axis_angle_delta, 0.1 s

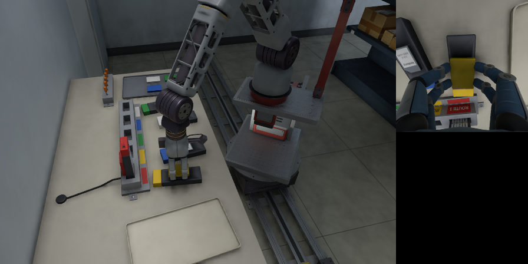R 812 -165 52, 0 0 -100, 86 51 0, 41, tips 18 -27 146, 18 30 146, -18 29 146, -18 -28 146. Base. Camera 1335 142 744, -68 -31 -66, -42 91 0

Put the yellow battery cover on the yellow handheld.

position: 0.0 0.0 -0.5; rotation: 0.00 0.00 1.00 0.8; gripper: 2.6; thumb: 0.0 1.9 -0.6; index: 0.0 -2.7 -0.9; middle: 0.0 -2.7 -0.9; ring: 0.0 2.5 -0.8
base: 0.0 0.0 0.0
